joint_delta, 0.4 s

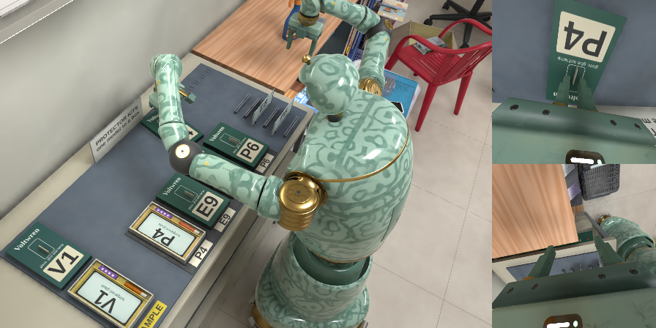R joints 151 81 -104 118 -128 145 -109, 421 -397 973, 0 0 -100, -100 -2 0, 75. L joints 105 9 -69 61 126 -134 -91, 656 75 874, 1 1 -100, 17 99 1, 16. Torso joints 144. Base. Camera 37 846 1898, 24 -58 -78, -86 -50 11

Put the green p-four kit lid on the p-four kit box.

L478502503508473517489500 B500500500
